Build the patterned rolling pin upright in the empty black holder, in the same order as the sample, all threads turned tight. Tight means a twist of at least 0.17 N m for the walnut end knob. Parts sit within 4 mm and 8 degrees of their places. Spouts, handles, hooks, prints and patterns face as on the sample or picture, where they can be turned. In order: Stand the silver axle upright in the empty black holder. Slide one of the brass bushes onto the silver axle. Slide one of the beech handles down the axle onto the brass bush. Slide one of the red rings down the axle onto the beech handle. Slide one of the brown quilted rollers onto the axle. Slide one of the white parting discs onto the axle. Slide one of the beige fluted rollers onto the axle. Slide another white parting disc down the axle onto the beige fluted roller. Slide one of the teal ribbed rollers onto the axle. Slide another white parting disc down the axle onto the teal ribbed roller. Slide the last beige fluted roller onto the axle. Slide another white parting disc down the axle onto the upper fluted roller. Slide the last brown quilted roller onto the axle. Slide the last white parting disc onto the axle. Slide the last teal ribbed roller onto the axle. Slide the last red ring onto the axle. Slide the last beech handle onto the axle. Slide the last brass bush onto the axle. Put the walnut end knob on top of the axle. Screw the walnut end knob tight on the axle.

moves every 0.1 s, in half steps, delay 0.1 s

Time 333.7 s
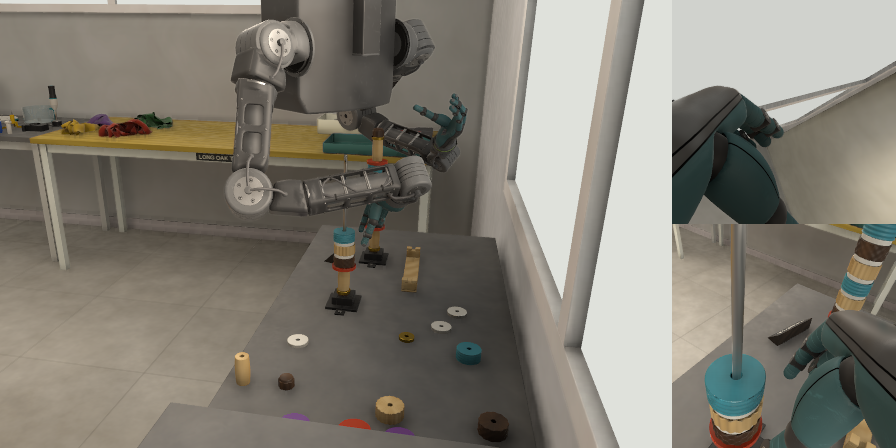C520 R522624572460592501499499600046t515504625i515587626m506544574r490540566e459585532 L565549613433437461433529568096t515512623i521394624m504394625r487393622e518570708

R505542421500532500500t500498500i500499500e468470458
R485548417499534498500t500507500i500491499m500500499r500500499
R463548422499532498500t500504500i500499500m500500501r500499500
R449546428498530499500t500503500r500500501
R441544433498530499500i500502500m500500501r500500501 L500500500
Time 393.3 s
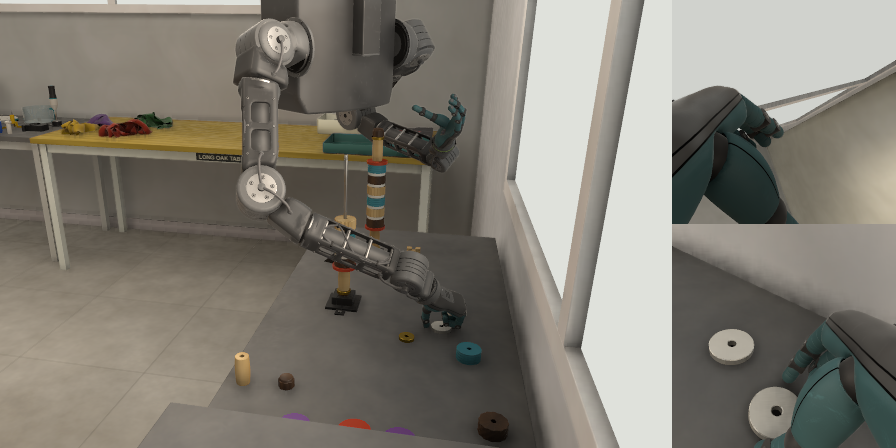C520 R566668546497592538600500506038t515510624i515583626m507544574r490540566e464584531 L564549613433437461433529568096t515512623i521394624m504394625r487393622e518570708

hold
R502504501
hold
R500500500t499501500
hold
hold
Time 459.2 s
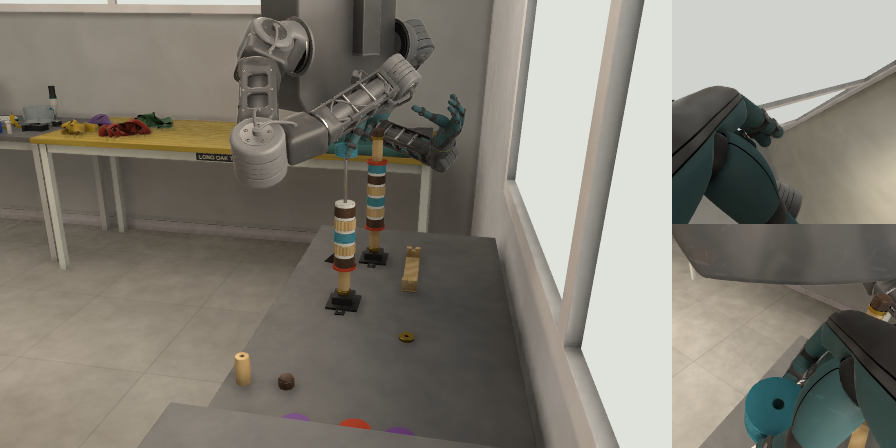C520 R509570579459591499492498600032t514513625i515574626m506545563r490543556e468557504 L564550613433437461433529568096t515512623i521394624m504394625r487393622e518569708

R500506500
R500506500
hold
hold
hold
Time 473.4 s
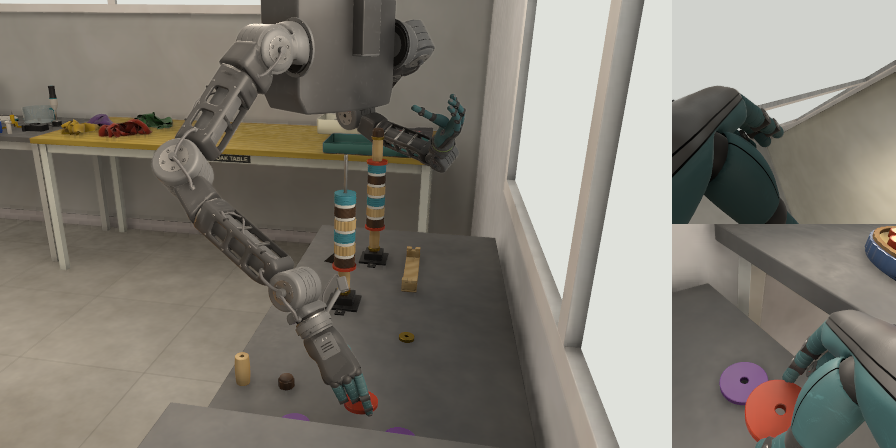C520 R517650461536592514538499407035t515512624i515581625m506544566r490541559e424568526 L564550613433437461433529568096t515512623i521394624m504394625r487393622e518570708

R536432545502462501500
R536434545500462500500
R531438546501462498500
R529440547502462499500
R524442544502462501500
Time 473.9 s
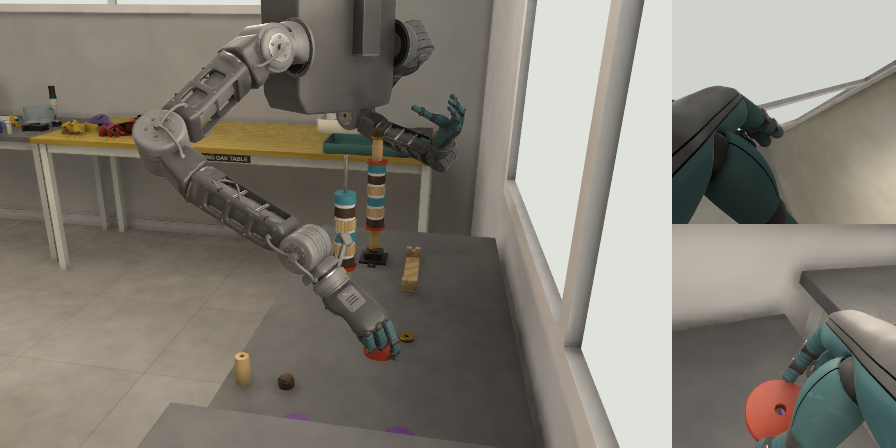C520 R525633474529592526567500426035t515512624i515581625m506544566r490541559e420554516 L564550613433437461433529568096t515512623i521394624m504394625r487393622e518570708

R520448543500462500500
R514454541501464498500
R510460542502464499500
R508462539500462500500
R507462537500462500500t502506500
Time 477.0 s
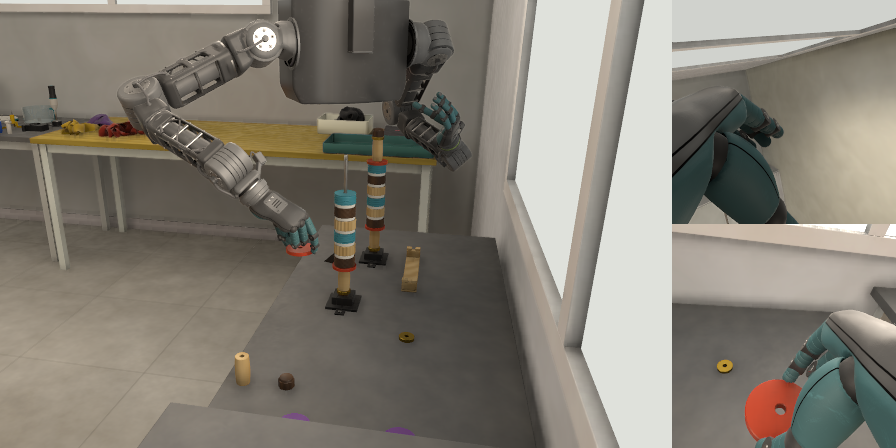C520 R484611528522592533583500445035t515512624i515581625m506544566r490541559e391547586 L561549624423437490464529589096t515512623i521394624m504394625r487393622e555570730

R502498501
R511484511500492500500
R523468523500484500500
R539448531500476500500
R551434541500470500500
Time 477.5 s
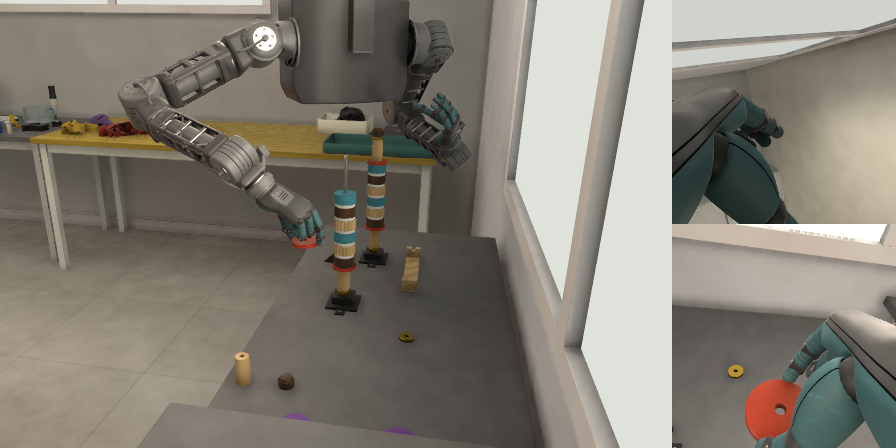C520 R489605533518592535589500454035t515512624i515581625m506544566r490541559e392547584 L561550624423437490464529589096t515512623i521394624m504394625r487393622e555570730

R554426547500468500500
R551426551500466500500
R548426554500466500500
R545426557500466500500
R540426558500466500500
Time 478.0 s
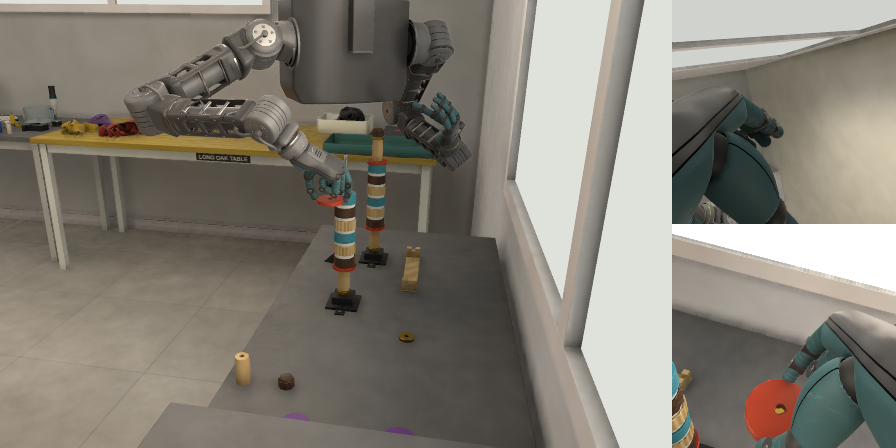C520 R502585547506592538599500483035t515512624i515581625m506544566r490541559e399549577 L561549624423437490464529589096t515512623i521394624m504394625r487393622e555570730

R538428560500466500500
R534432567500468500500
R528440572502472501500
R515462562502482501500
R505482545500492500500
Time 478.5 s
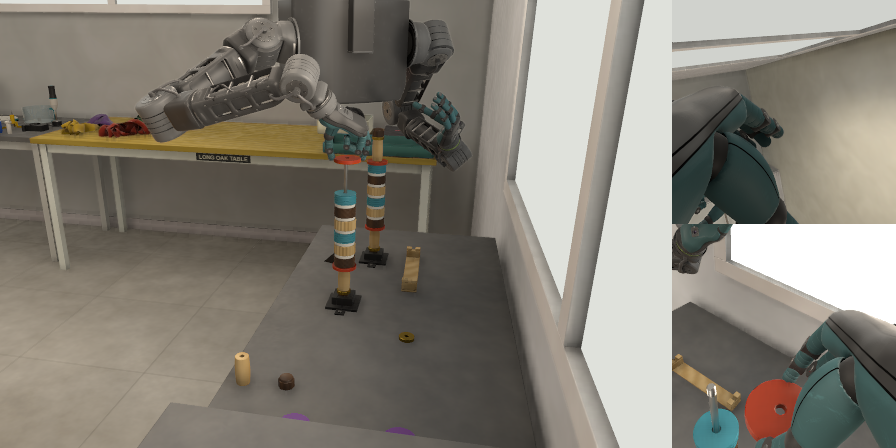C520 R510569564496592538600501509035t515512624i515581625m506544566r490541559e407551570 L562549624423437490464529589096t515512623i521394624m504394625r487393622e555570730

R500494525
hold
R500500500502500499500
hold
hold
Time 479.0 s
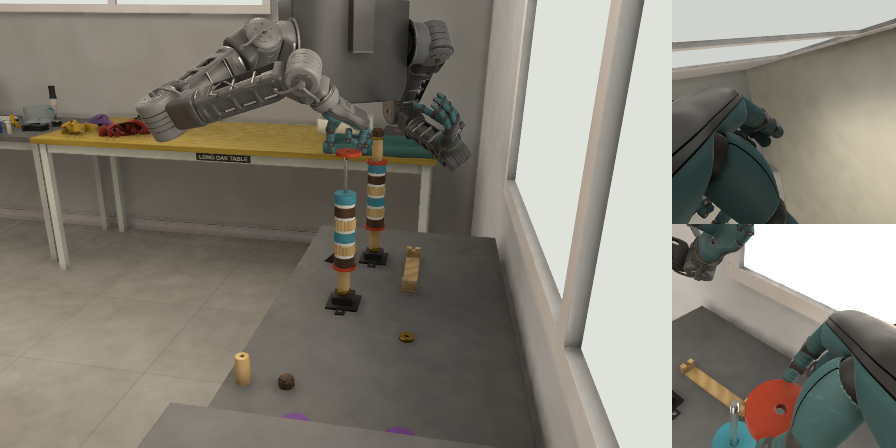C520 R510568567496592539599500510035t515512624i515581625m506544566r490541559e407550570 L561549624423437490464529589096t515512623i521394624m504394625r487393622e555570730

hold
R501500504
R500500508
R499500512
R499500512
R499500512499500502500
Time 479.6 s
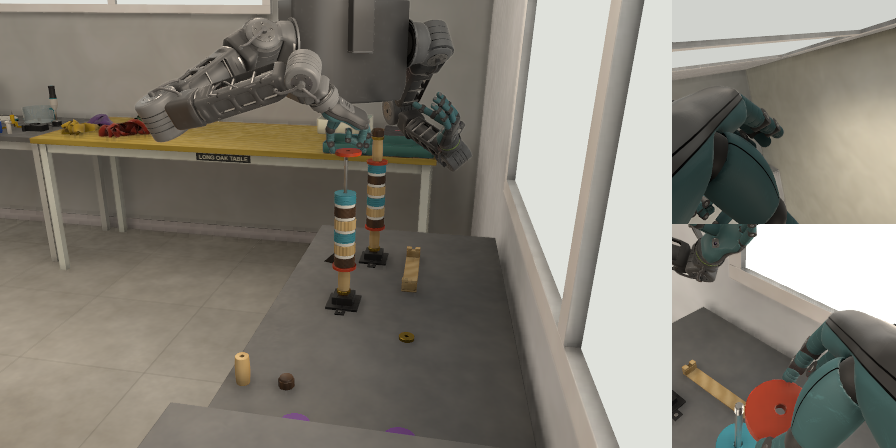C520 R509568569496592539599500511035t515512624i515581625m506544566r490541559e406550571 L561549624423437490464529589096t515512623i521394624m504394625r487393622e555570730

R499500510t502506500
R499500510
R497500512
R497500512
R499500512t499506500
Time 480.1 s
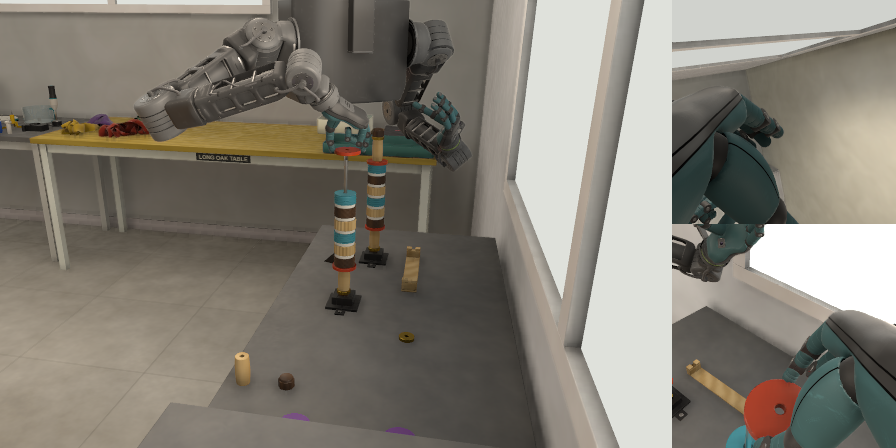C520 R509568572495592539599501511035t516512624i515581625m506544566r490541559e405550572 L561549624423437490464529589096t515512623i521394624m504394625r487393622e555570730

R499500512
R499502510
R499502510
R499502512
R499502512498500501500
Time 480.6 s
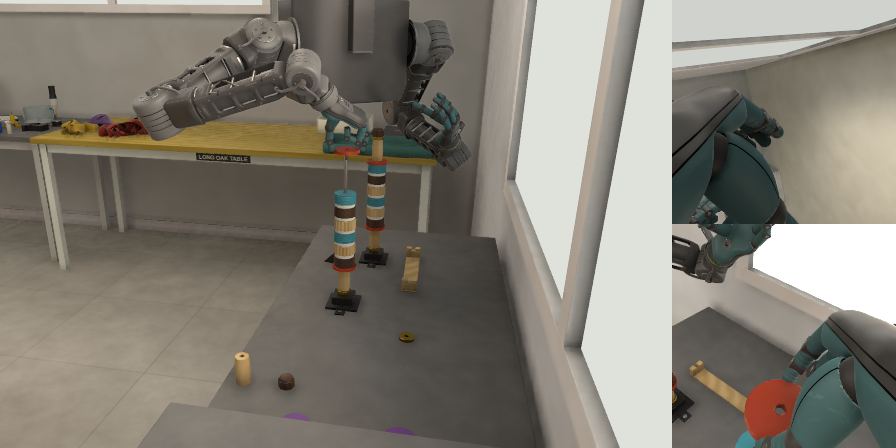C520 R509568575495592539599501510035t515512625i515581625m506544566r490541559e404550572 L561549624423437490464529589096t515512623i521394624m504394625r487393622e555570730

R499502510
R500502508
R500504508
R498506506
R499506502
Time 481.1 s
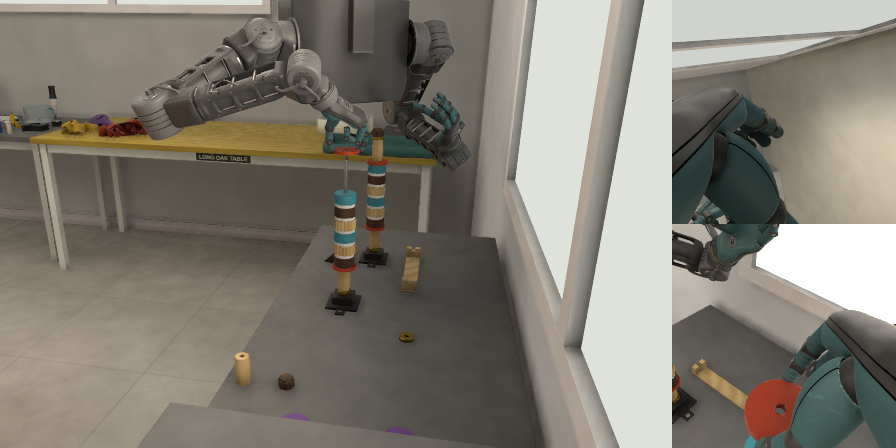C520 R509569578495592538599502510035t515512625i515581625m506544566r490541559e403550573 L561549624423437490464529589096t515512623i521394624m504394625r487393622e555570730

R501506498
R501506498
hold
R500504500
R500504500
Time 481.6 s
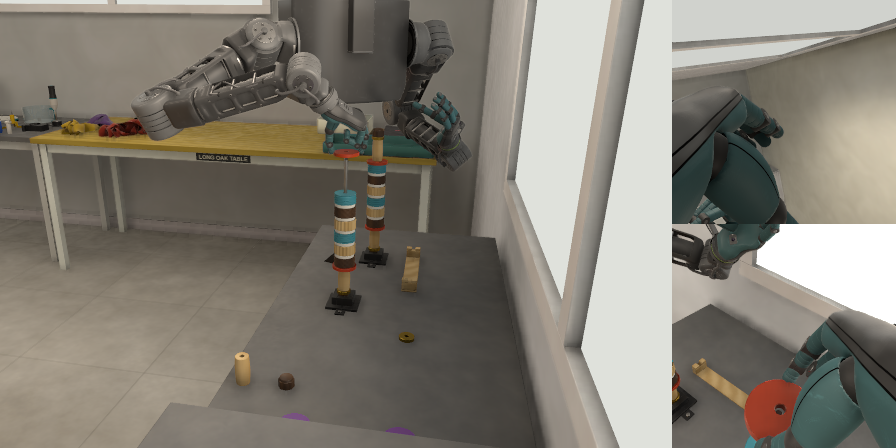C520 R509571578495592538599502510035t515512625i515581625m506544566r490541559e403550573 L561549624423437490464529589096t515512623i521394624m504394625r487393622e555570730

hold
R500504500
R500506500
R500506500
R499506502
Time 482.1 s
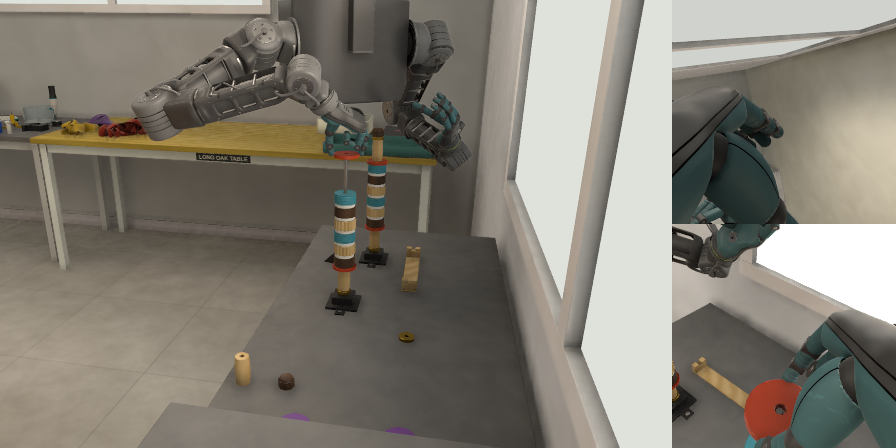C520 R509572578495592538599502510035t515512625i515581625m506544566r490541559e403550574 L561549624423437490464529589096t515512623i521394624m504394625r487393622e555570730

hold
R500502500
hold
hold
R500510500
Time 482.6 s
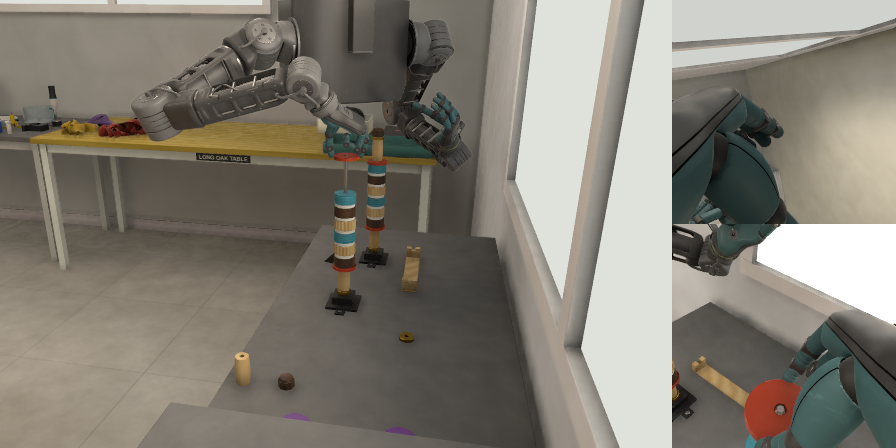C520 R509573578495592538599502510035t515512625i515581625m506544566r490541559e403551574 L561549624423437490464529589096t515512623i521394624m504394625r487393622e555570730

R500524500
R500540500
R498552499
R498558499
R500558500
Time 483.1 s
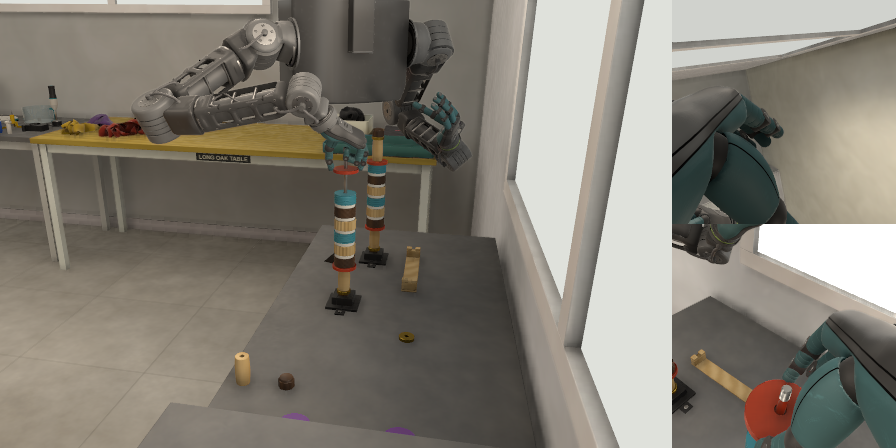C520 R508584578494592538599502510035t515512625i515581625m506544566r490541559e402553577 L561550624423437490464529589096t515512623i521394624m504394625r487393622e555570730

R500550500
R500540500
R500526500500502500500
R500514500
hold
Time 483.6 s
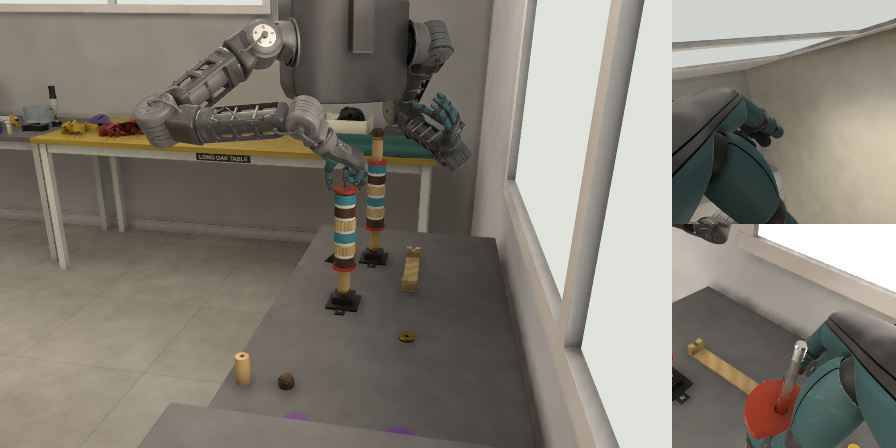C520 R508593578495592538600501510035t515512625i515581625m506544566r490541559e401555579 L561549624423437490464529589096t515512623i521394624m504394625r487393622e555570730

R500502500
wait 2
Rt500504500i501496500
Rt500501500i500499500
Rt500499500i500501500
Rt500497500i500503500
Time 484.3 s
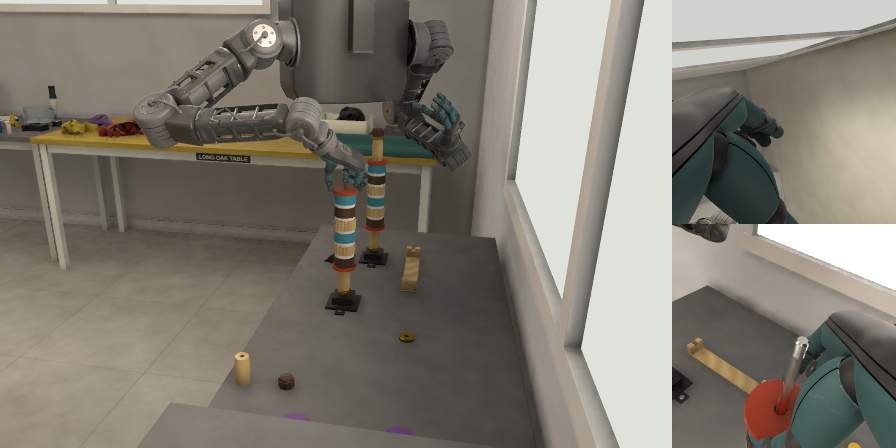C520 R508594578495592538600502510037t515511625i515582625m506544566r490541559e401556579 L561549624423437490464529589096t515512623i521394624m504394625r487393622e555570730

Rt500495500i500505500
Rt500485500i500516500m500500503r500499503
Rt500479498i500521498m500500505r500499505
Rm500500506r500499505
Rm500500505r500500504
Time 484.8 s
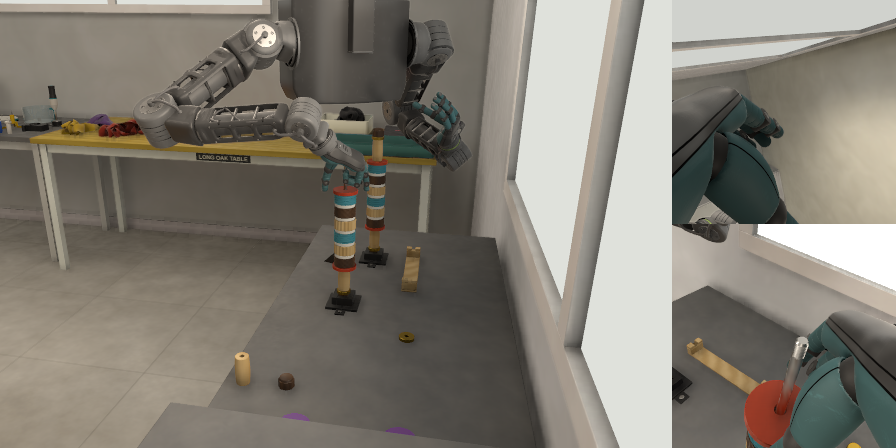C520 R508594578495592538600502510067t515491624i515603624m506544571r490540564e401556579 L561549624423437490464529589096t515512623i521394624m504394625r487393622e555570730

hold
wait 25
R499500498t500502501i500499501
R501498480t500518502i500482502
R502496455502502501500
R496502429502510499500e505492489
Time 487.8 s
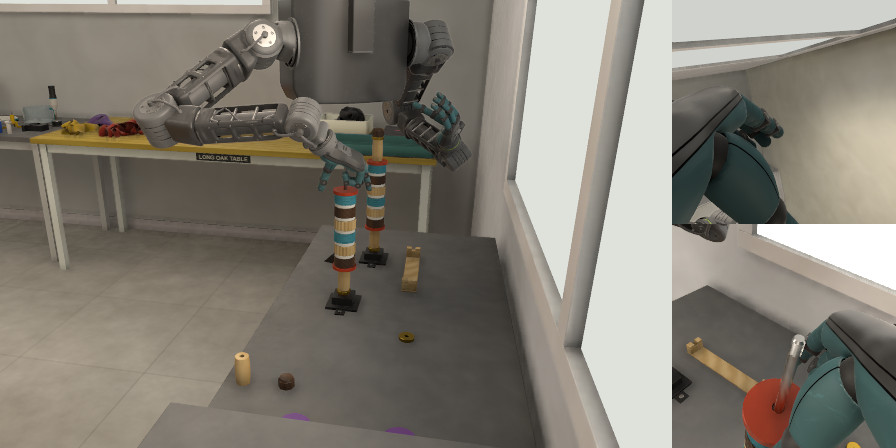C520 R508593575495592538600502509057t515497625i515595626m506544574r490540566e403556578 L561550624423437490464529589096t515512623i521394624m504394625r487393622e555570730

R487514410502520499500t500509500i500490500
R475530408502528501500t500511500i500489500
R470540418502532501500t500505500i500496500
R464548426502534501500t500513499i501488499m500500498r500500498
R458548431502536501500t500502500i500497500m500500501r500499500
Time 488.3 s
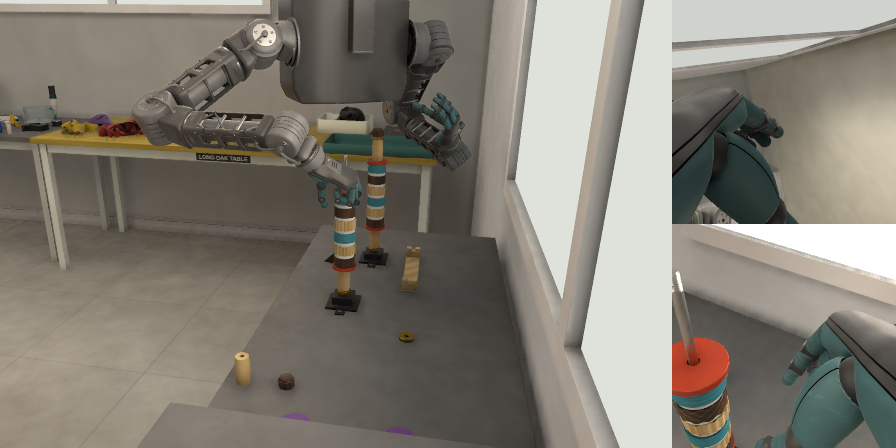C520 R503600553504591541599501487033t515513625i515580626m506544574r490540566e400554580 L561550624423437490464529589096t515512623i521394624m504394625r487393622e555569730

R455550436501536498500t500502500i500498500m500500501r500500501
R454550438501536498500r500500501
R452548438502534501500
R449548435502534501500
R443548433500534500500
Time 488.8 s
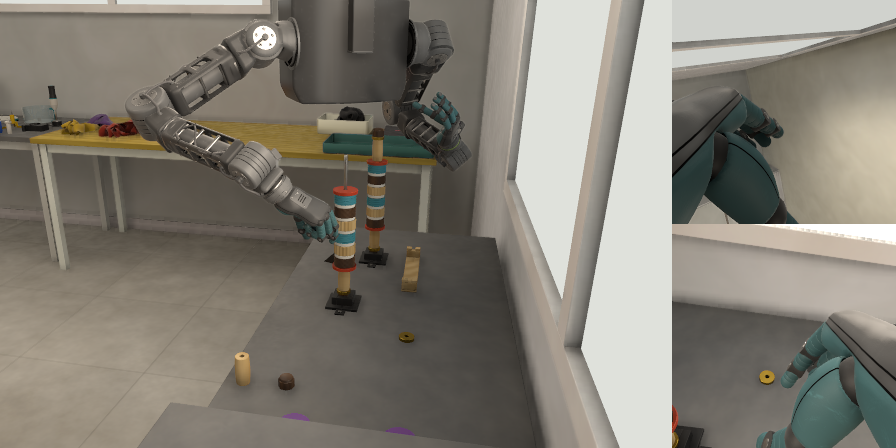C520 R491613535518590539590502456029t515516625i515577625m506544574r490540566e395552584 L561549624423437490464529589096t515512623i521394624m504394625r487393622e555569730

R441550435500536500500
R439546434501536498500
R439546432501534498500
R439548432500534500500e503508503
R439546434500536500500
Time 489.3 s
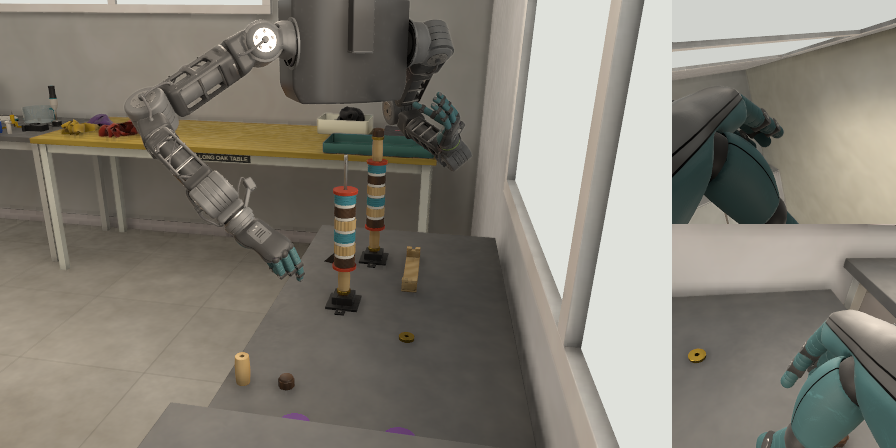C520 R475626517531590532571501429029t515516625i515577625m506544574r490540566e395554587 L561550624423437490464529589096t515512623i521394624m504394625r487393622e555570730

R436546435501536498500
R438546438501534498500
R443548443501534498500
R448548447501534498500
R452550456501536496500
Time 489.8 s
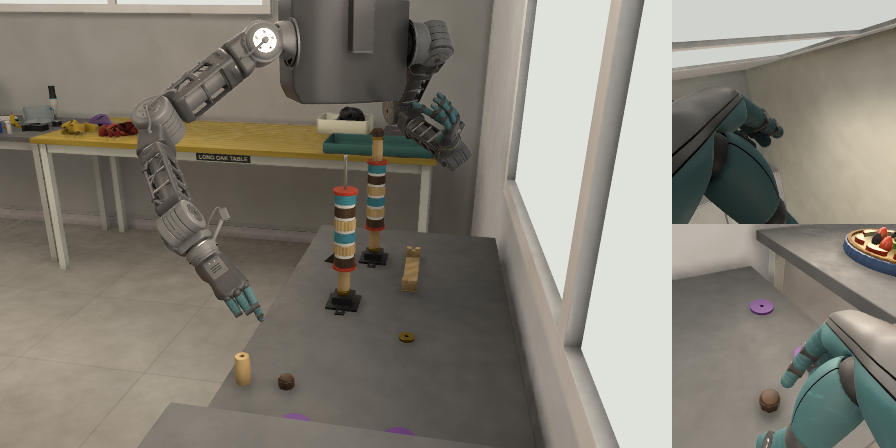C520 R459638500541589521544501410029t515516625i515577625m506544574r490540566e399561587 L561549624423437490464529589096t515512623i521394624m504394625r487393622e555570730

R460550464501536496500
R467558475502534494500
R476564483500532494500
R485562494499524496500
R494552500499514498500
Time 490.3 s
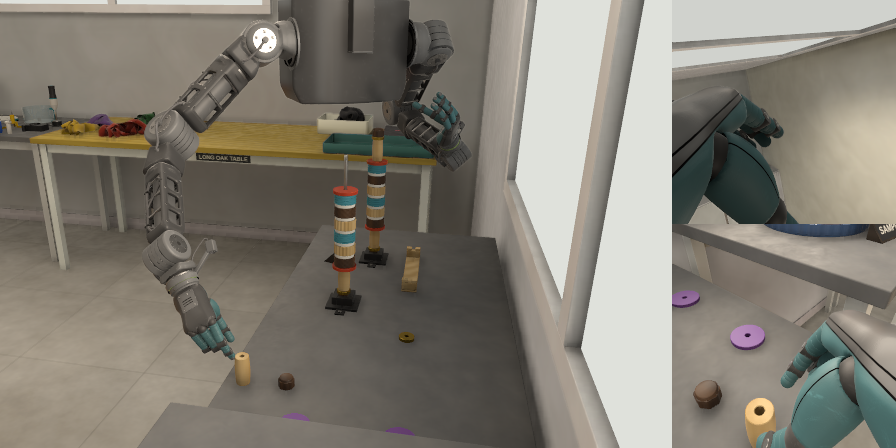C520 R450653492551586508515500401029t515516625i515577625m506544574r490540566e407570588 L561549624423437490464529589096t515512623i521394624m504394625r487393622e555570730

R498530499
R501510498500502500500
R499500498
hold
hold
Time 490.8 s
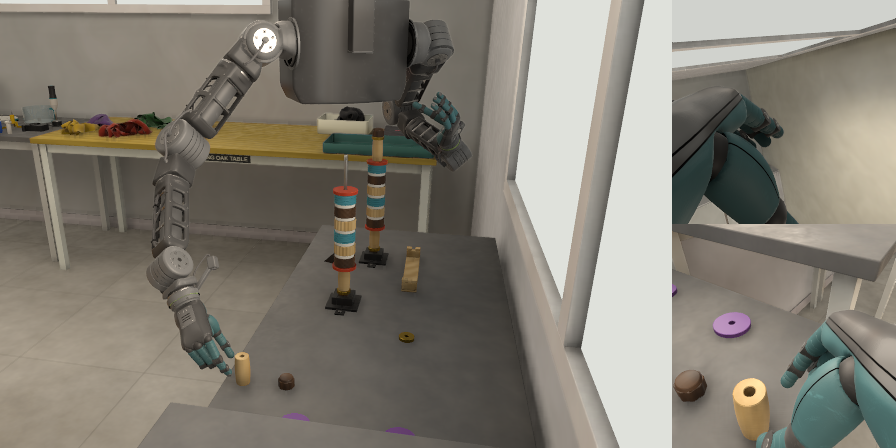C520 R450659491552585506511500401029t515516625i515577625m506544574r490540566e410572588 L561550624423437490464529589096t515512623i521394624m504394625r487393622e555570730

R508504502
R514508502
R522516502
R524522502499500502500
R522522504
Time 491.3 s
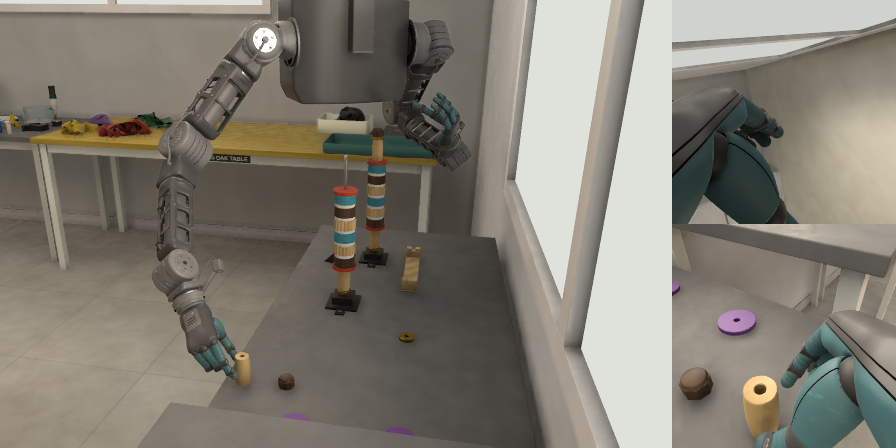C520 R454662492551586505511500401029t515516625i515577625m506544574r490540566e413574588 L561549624423437490464529589096t515512623i521394624m504394625r487393622e555570730

R516520502
R508516500
R504512499
hold
hold
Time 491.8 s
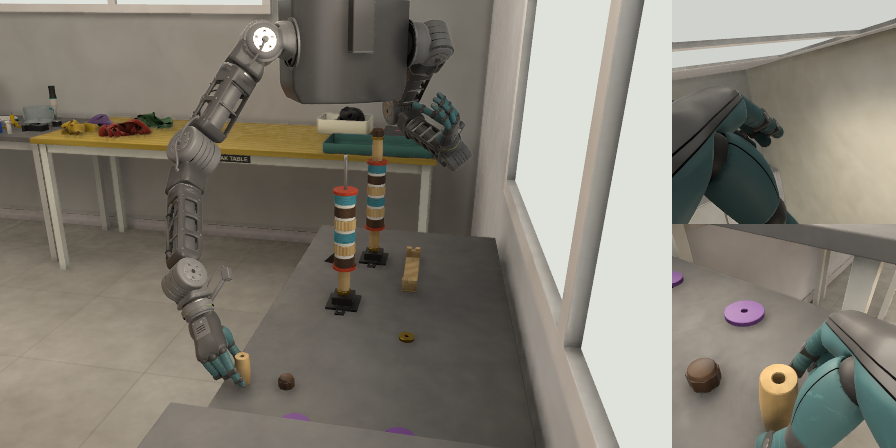C520 R456666492551586505511500401029t515516625i515577625m506544574r490540566e417576587 L561549624423437490464529589096t515512623i521394624m504394625r487393622e555570730

hold
hold
hold
R498500501
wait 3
Rt500506500i500495500
hold
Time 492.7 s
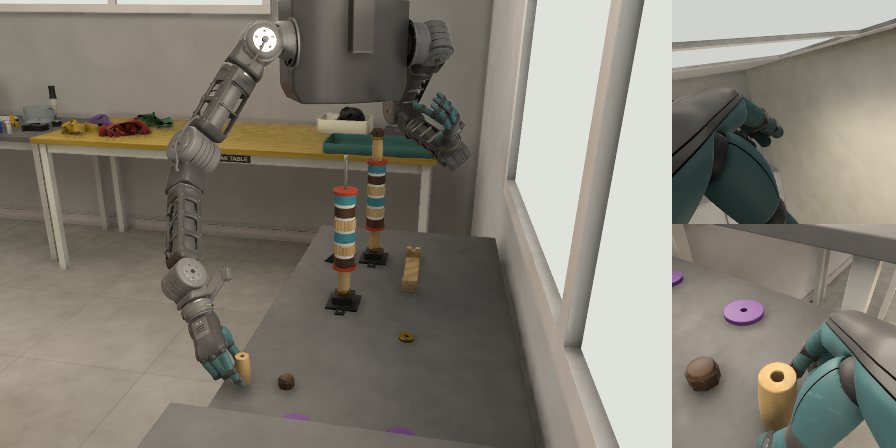C520 R456666492551586505511500401028t515516625i515577625m506544574r490540566e417576587 L561549624423437490464529589096t515512623i521394624m504394625r487393622e555570730

Rt500506500i500495500
Rt500506500i500494500
Rt500505500
Rt500506500i500494500
Rt500503500i500494500
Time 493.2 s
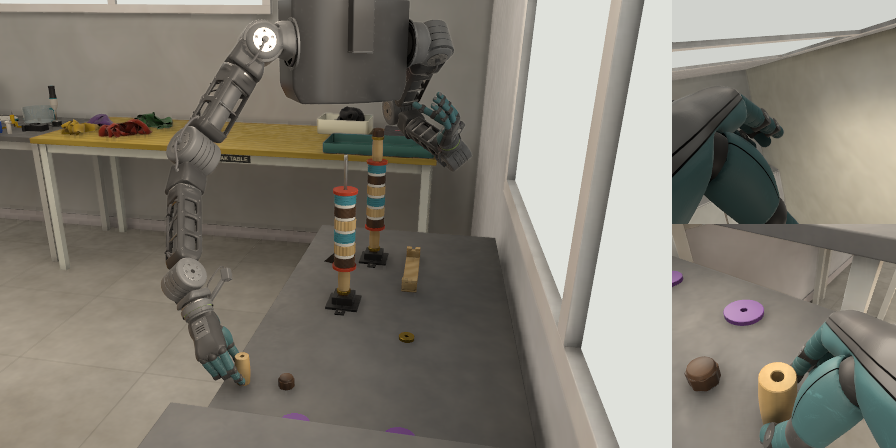C520 R456666492551586505511500401016t515525625i515569626m506544574r490540566e417576587 L561549624423437490464529589096t515512623i521394624m504394625r487393622e555570730

Rt500504499i500496499m500500499
Rt500509498i501492498m500500497r500500498
Rt501513496i502488496r500500497
Rm500500497
Rt501514497i501487497m500500497r500500497
Ri501488497m500500497r500500497
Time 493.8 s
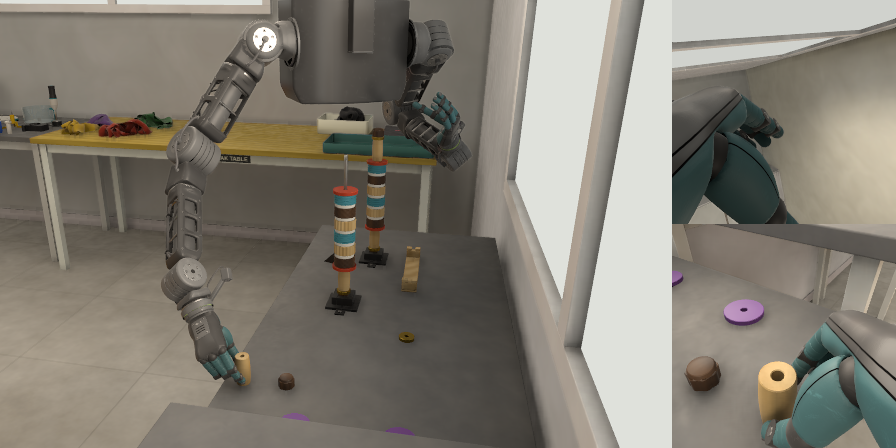C520 R456666492551586505511500401014t515526624i515567625m506544571r490540563e417576587 L561549624423437490464529589096t515512623i521394624m504394625r487393622e555570730

Rt501512498i501489498m500500497
Rt500508498i501492498m500500497r500500497
R500496500t500506499i501494499m500500497r500501498
R502480501500498500500e475484500
R505458505498496499500e456472503
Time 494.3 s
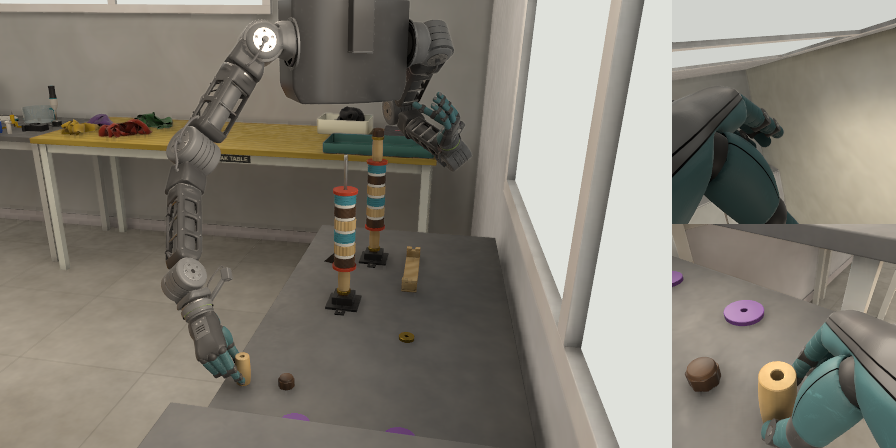C520 R456665492551586505511500401014t515526625i515568626m506544566r490541559e415575587 L562549624423437490464529589096t515512623i521394624m504394625r487393622e555570730

R515434514498488499500t501507498
R530420529500478500500t501508498i501492498
R542416538502472501500t501509498i501491498r500501499
R545420541500470500500t501510498i502489498m500501499
R548424544501466498500t501511497i502489497m500501498r500501498
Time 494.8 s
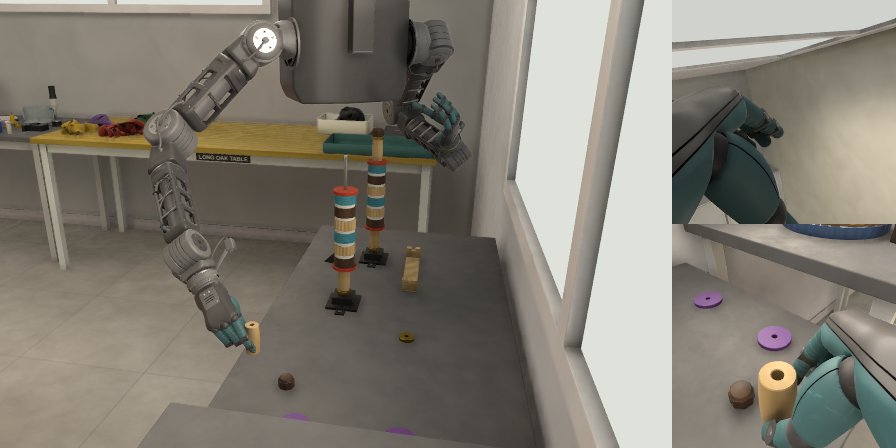C520 R463646499549586513528499404014t515526625i515567626m506544566r490542558e400563589 L561550624423437490464529589096t515512623i521394624m504394625r487393622e555569730

R550426544501466498500t501513497i502487497
R552428545501466498500m500500498
R552430547500464500500r500501499
R554428547502464501500
R554428547502466499500e491472485
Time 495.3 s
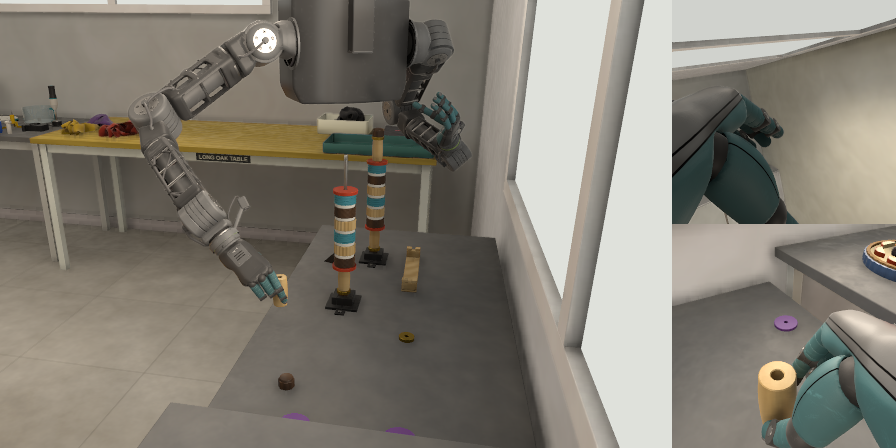C520 R476627512542586528556499417014t515527625i515567626m506545563r490543556e395555587 L561550624423437490464529589096t515512623i521394624m504394625r487393622e555569730

R551428549501466498500
R549428550500466500500
R546428554502468501500
R544426553502468499500
R541426556501468498500
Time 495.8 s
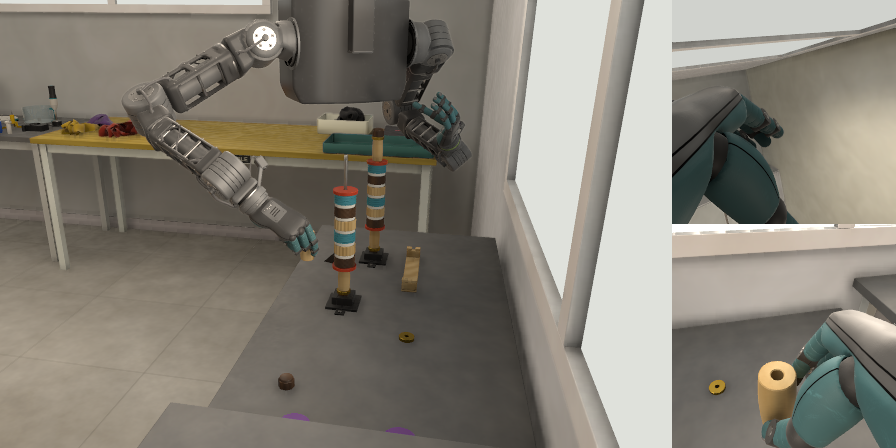C520 R490608527531586540579500438014t515527625i515567626m506545563r490543556e394549584 L561549624423437490464529589096t515512623i521394624m504394625r487393622e555569730

R538426558500466500500
R536428559500466500500
R535428561501466498500
R535428563502468499500
R532428565502468501500
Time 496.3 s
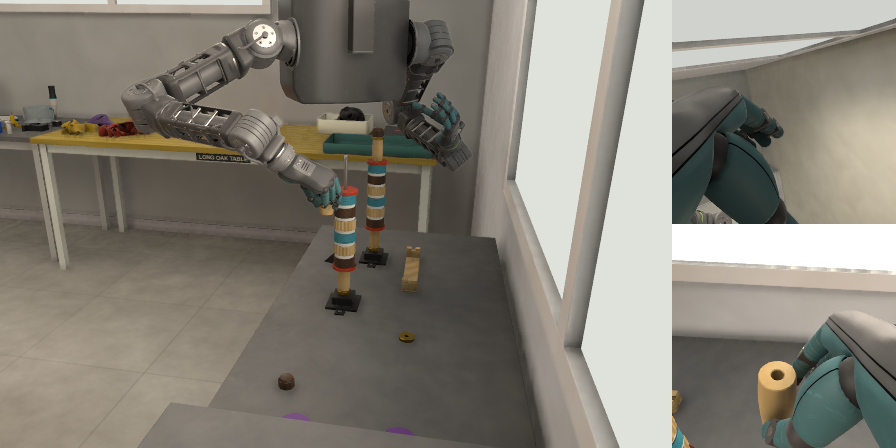C520 R499588543518586548594499466014t515527625i515567626m506545563r490543556e396547579 L561550624423437490464529589096t515512623i521394624m504394625r487393622e555569730

R530430566502468501500
R530432568500468500500
R528436574500470500500
R526444575502474501500
R517462560502482501500
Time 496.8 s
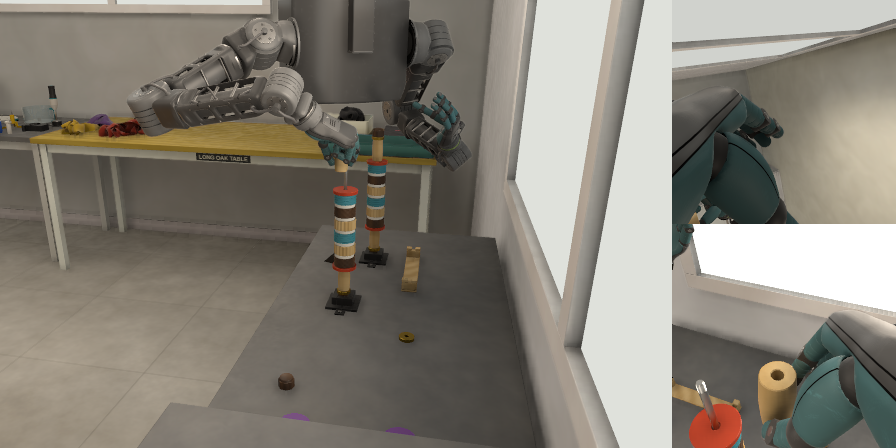C520 R507570562503586551600500494014t515527625i515567626m506545563r490543556e402549573 L561549624423437490464529589096t515512623i521394624m504394625r487393622e555569730

R507480543501490498500
R502492523t502511497i501489497
R500498506502500501500t502507498i501492498
Ri501494499m500500502r500499501
Rt500507499r500499502
